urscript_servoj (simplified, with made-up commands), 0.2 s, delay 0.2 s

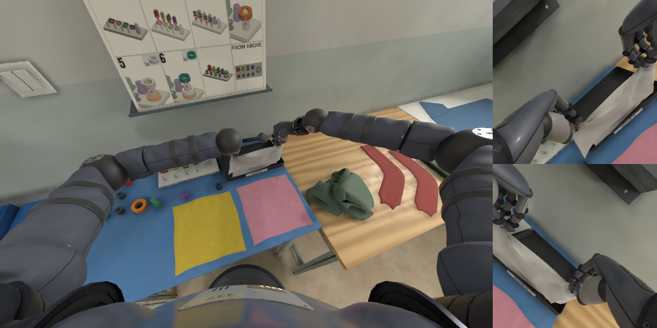R joints 85 41 -102 90 68 -37 32, 628 -135 156, 3 6 -100, 87 49 5, 0, tips 16 46 122, 20 58 126, 4 54 126, -12 49 121, -28 50 109. L joints 65 24 -80 102 28 -88 85, 566 44 157, 6 -3 -100, -98 -16 -6, 0, tips 12 -44 121, 22 -51 126, 3 -56 126, -13 -47 122, -28 -49 109. Torso joints 755. Base. Head 0 52. Camera 125 0 659, 62 0 -79, 0 -100 0
right: servoj([1.4786, 0.7137, -1.7757, 1.5639, 1.1800, -0.6543, 0.5560])
right: rq_move(255)
right: set_thumb([0.016, 0.046, 0.122])
right: set_index([0.020, 0.058, 0.126])
right: set_middle([0.004, 0.054, 0.126])
right: set_ring([-0.012, 0.049, 0.121])
right: set_little([-0.028, 0.050, 0.109])
left: servoj([1.1428, 0.4218, -1.3933, 1.7866, 0.4938, -1.5403, 1.4769])
left: rq_move(255)
left: set_thumb([0.012, -0.044, 0.121])
left: set_index([0.022, -0.051, 0.126])
left: set_middle([0.003, -0.056, 0.126])
left: set_ring([-0.013, -0.047, 0.122])
left: set_little([-0.028, -0.049, 0.109])
set_torso([0.755])
set_base([0.000, 0.000, 0.0000])
set_head([-0.0004, 0.9073])

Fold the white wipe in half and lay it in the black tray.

right: servoj([1.4440, 0.6687, -1.7760, 1.4828, 1.1910, -0.6218, 0.5225])
right: rq_move(254)
right: set_thumb([0.019, 0.068, 0.110])
right: set_index([0.020, 0.039, 0.119])
right: set_middle([0.005, 0.045, 0.121])
left: servoj([1.1292, 0.4194, -1.4052, 1.7208, 0.4813, -1.4691, 1.4644])
left: set_thumb([0.018, -0.066, 0.111])
left: set_index([0.020, -0.033, 0.118])
left: set_middle([0.005, -0.046, 0.121])
left: set_ring([-0.012, -0.047, 0.122])
set_torso([0.756])
set_base([0.000, 0.000, 0.0001])
set_head([0.0007, 0.9073])
